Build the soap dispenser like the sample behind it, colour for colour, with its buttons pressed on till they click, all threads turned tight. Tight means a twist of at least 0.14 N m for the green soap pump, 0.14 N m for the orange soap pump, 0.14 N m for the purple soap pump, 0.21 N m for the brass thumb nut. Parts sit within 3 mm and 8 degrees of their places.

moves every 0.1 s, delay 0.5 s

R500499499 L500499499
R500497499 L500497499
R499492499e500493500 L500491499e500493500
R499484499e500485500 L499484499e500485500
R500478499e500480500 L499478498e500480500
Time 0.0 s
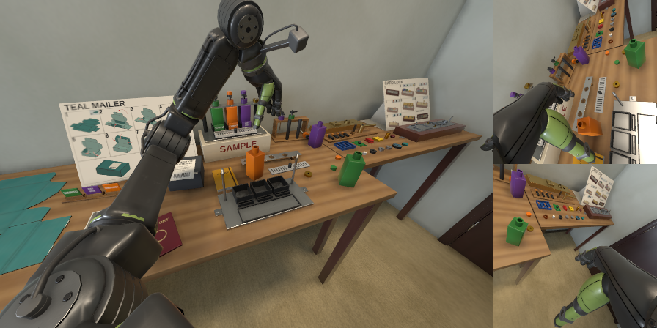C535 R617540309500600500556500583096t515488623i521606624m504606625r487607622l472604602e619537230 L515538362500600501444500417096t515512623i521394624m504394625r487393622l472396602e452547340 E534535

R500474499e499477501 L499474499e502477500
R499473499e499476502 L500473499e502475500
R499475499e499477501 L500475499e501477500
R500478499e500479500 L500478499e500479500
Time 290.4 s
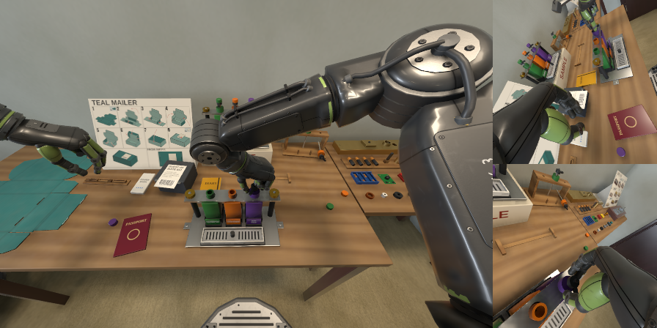C544 R507591324500600500588500548029t516524624i524568626m506569625r490543556l478542551e554515301 L401573323500600501412501453014t515468624i523439626m507439625r490460566l479461559e368552246 E500543

R502501498500453500500r500500502l501500502e546515492
R502510499501454500500r500500502
R501519500500456500500l500500502
R501523500500467500500
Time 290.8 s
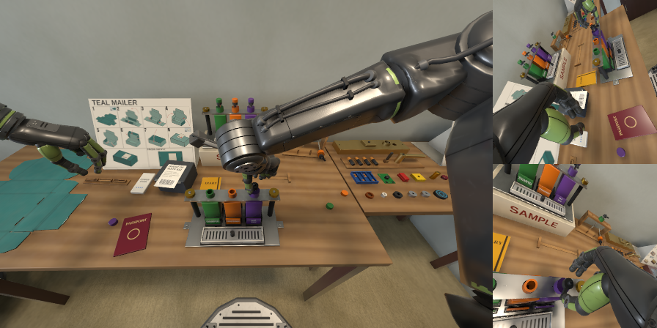C544 R506587324500600500536500593041t515519624i524575626m506574625r490540561l478539556e569512298 L401573323500600501411501453014t515468624i523439626m507439625r490460566l479461559e368552246 E500543

R501521500500480501500l500500501e512517501
R501513499500490501500
R501504499
hold
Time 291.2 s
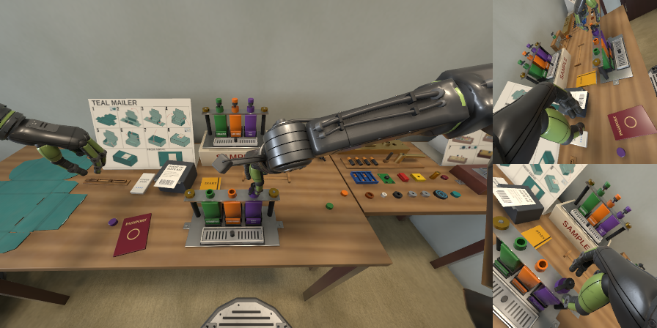C544 R506589324500600500466500594041t515519624i524575626m506575625r490540565l479539558e589519296 L401573323500600501411501453014t515468624i523439626m507439625r490460566l479461559e367552246 E500543

hold
Rt500505500i500494500m500495500
hold
Rt500505500i500494500m500495500
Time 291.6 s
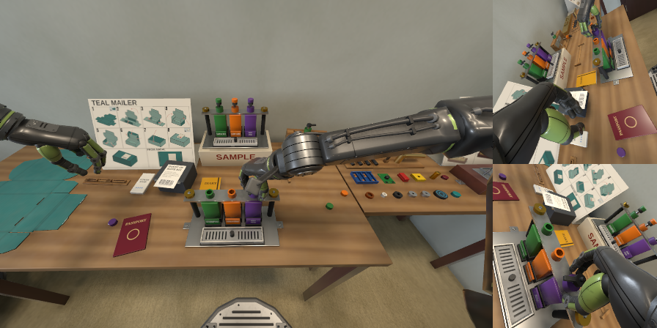C544 R506597324500600501435499576041t515519624i524575626m506575625r490540566l478539560e595527295 L401573323500600501412501453014t515468624i523439626m507439625r490460566l479461559e367552246 E500543

Rt500504500i500493500m500495500
Rt500504500i500493500m500495500
Rt500504500i500493500m500495500
Rt500505499i499496499m500498499
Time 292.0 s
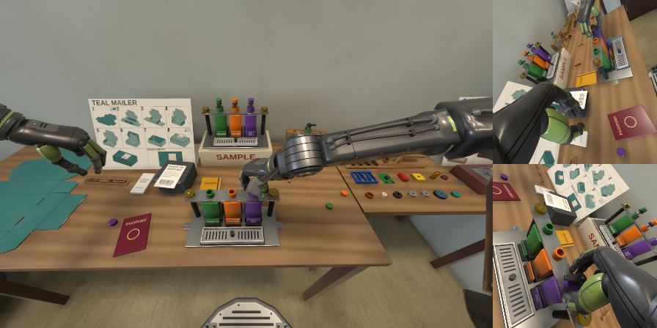C544 R506597324500600501435499576036t515521624i524572626m506572625r490540566l478539560e596527295 L401573323500600501412501453014t515468624i523439626m507439625r490460566l479461559e367552246 E500543

R502500499500504499500t501516496i498492497m500493497r500500498l500501498
R502500498500522499500t502526491i498487495m499489495r500500497l501500497e488507510
R501500498500542500500t503528490i498485494m499487494l501501497
R500500499500551501500i497483494m499485494r500500497l501501497
